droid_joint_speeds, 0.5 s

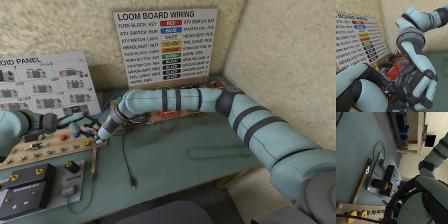R joints 75 29 -71 92 114 -43 -82, 443 132 115, 46 54 -70, -76 65 -1, 0, tips 15 30 90, 16 47 91, 6 38 52. L joints 34 52 -24 101 129 -72 7, 447 141 135, -33 -57 -75, -65 72 -26, 12, tips 13 -22 105, 13 -57 105, 5 -37 62. Torso joints 278. Base. Head -16 43. Camera 119 -21 545, 64 -20 -74, -27 -96 3

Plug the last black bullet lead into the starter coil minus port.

[0.00, 0.00, 0.00, 0.00, 0.00, 0.00, 0.00, 1.00, 0.000, 0.000, 0.000, 0.000, 0.000, 0.000, 0.000, 0.000, 0.000, 0.00, 0.00, 0.00, 0.00, 0.00, 0.00, 0.00, 0.85, 0.000, 0.000, 0.000, 0.000, 0.000, 0.000, 0.000, 0.000, 0.000, 0.000, 0.000, 0.000, 0.000, 0.00, 0.00]
